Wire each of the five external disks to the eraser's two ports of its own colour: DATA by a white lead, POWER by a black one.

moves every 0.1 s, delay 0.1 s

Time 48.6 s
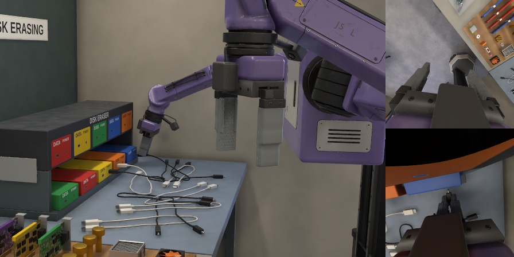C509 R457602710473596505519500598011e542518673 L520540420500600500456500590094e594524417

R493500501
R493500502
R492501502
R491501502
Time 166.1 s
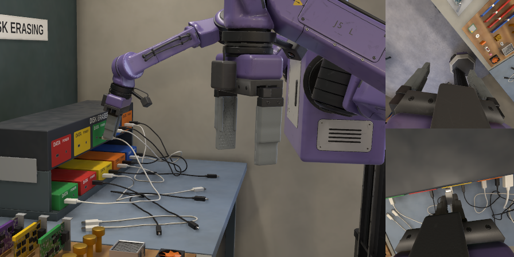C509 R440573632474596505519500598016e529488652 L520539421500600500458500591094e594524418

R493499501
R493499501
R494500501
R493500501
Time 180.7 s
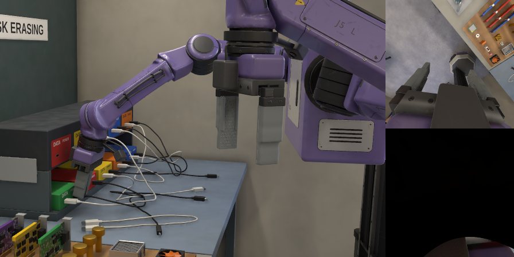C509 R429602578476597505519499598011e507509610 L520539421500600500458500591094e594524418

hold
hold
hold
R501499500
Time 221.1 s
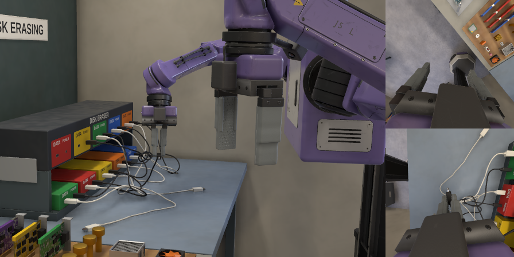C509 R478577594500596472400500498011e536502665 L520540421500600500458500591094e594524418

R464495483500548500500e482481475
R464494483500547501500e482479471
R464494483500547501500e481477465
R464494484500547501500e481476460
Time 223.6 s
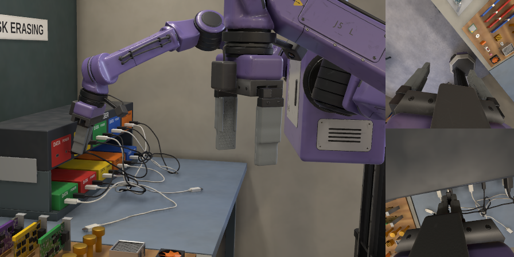C509 R429573578473596505519500598011e512493617 L520540421500600500458500591094e594524418

R493499502
R493499502
R492499502
R490499502
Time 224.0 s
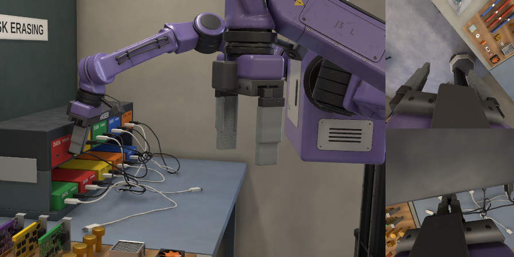C509 R427573579474596505519500598011e511495616 L520540421500600500458500591094e594524418

R488500502500500502500
R487500503
R485500503
R483500504
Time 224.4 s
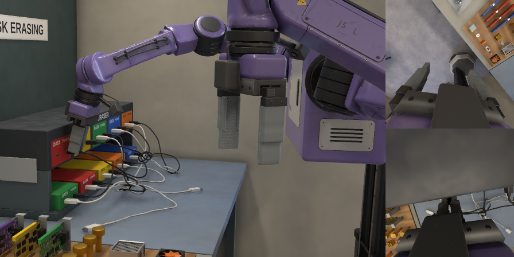C509 R427573579475597505519500598011e510497615 L521539421500600500458500591094e594524418

R482500504
R482500504
R480500504
R477500504
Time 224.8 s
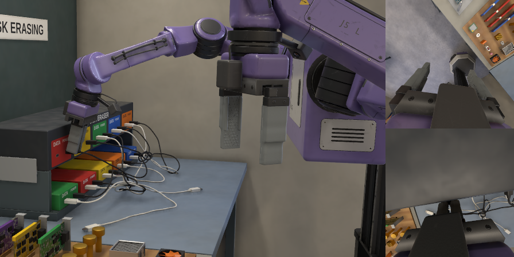C509 R426573579475597505518500598011e509499613 L522539420499600500458500591094e594524418

R493505500500500499500
hold
R494505500
hold
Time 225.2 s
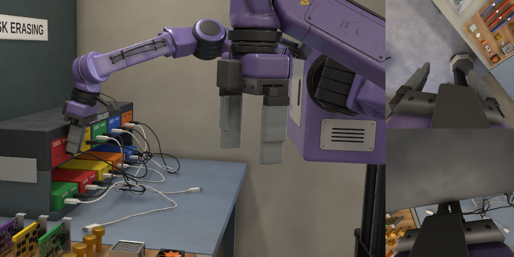C509 R425573579477597505518500598011e509499613 L521539421500600500458500591094e594524418

hold
hold
R494505500500500501512
R495505500
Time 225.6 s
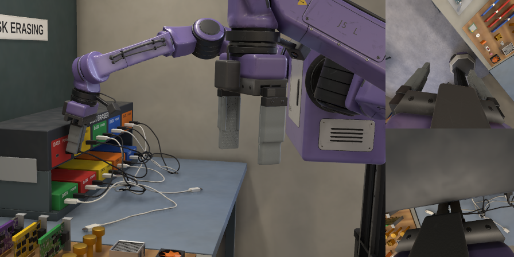C509 R425573579477597505518499598011e509498613 L521539421500600500458500591094e594524418

R499505499
R503500500
hold
hold
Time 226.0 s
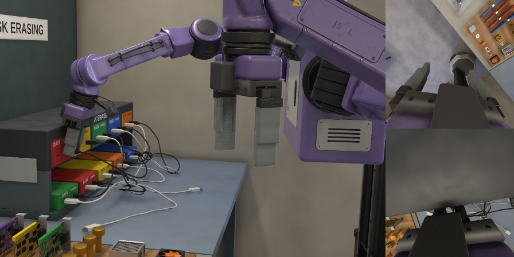C509 R424574579476597505518500598023e509498613 L520540420500600500458500591094e594524418

hold
hold
R500500500
R501498500
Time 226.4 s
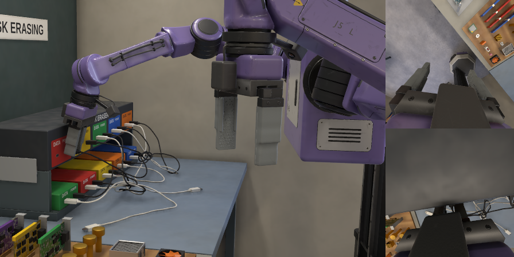C509 R425574579476597505518500598023e510498613 L520540421500600500458500591094e594524418

R502493500
R505485498500499500500
R511477489500494500500
R519473477500487500500
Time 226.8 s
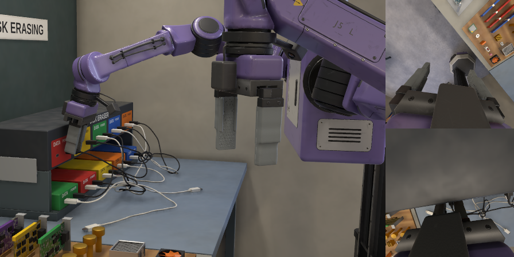C509 R425572579476597505518500598023e510496614 L520540421500600500458500591094e594524418

R527481461499477500500e507483504
R532496449499469500505e503493502
R532518447500463501500e498506501
R528536450500460501500
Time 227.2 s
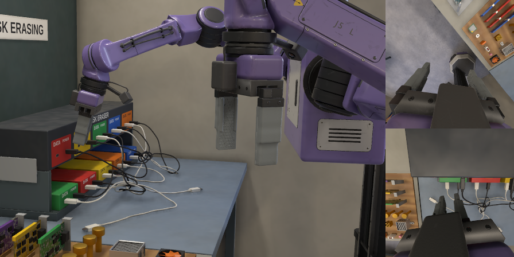C509 R433565567475597498494500600024e513490615 L520540421500600500458500591094e594524418

R524550459499460501500
R520557466498462501500
R516555474498467501500
R513548479499472501500
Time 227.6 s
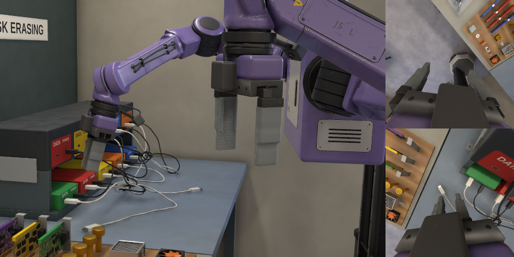C509 R442581550478597486448500585028e510498614 L520540420500600500458500591094e594524418

R508537486499481500500e494530496
R505527491499489500500e496523498
R502517496500495500500
R501508499
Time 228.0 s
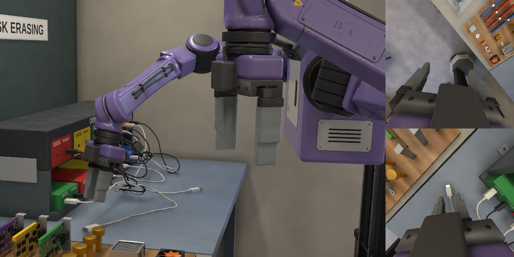C509 R445596544482596480427501568028e507509613 L520540420500600500458500591094e594524418

hold
hold
R500500500
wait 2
R500505500
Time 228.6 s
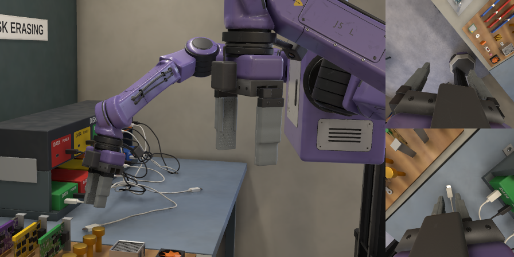C509 R446598544482596480425500567028e507511612 L520540421500600500458500591094e594524418

R500512499499501501500
R500522498
R499528498
R499527499500501500500
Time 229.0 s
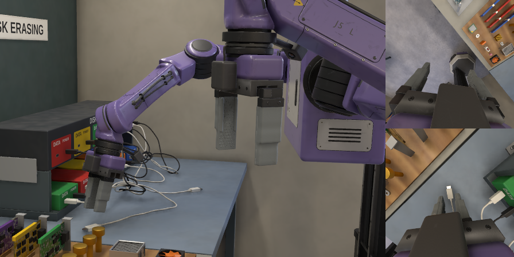C509 R446601543481596479426500567028e507513611 L520540421500600500458500591094e594524418

R500522499
R500513499
R500507500
hold
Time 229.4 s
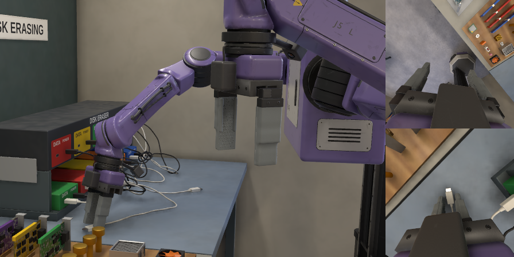C509 R445610543481596479427500568028e506518609 L520540421500600500458500591094e594524418

R500501501500500500472
hold
hold
hold
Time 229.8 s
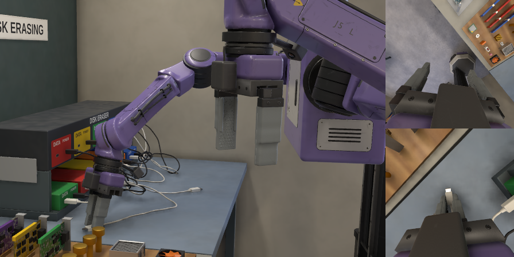C509 R445610543481596479427500568016e506518609 L520540421500600500458500591094e594524418

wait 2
R500492500
R500483500e500491505
R500466500e501480509
R500453502500503500500e502472511
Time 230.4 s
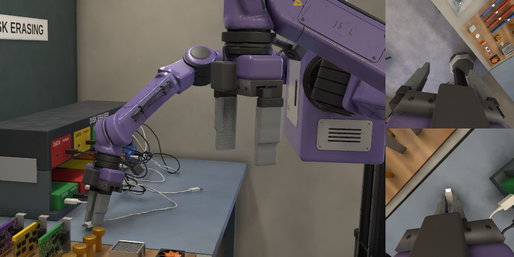C509 R445607543481596479427500568016e506517609 L520540421500600500458500591094e594524418

R498442506500512500500e504461508
R495439511500524500500e508455506
R491441517500536500500e511453501
R489447523500544500500e513455496
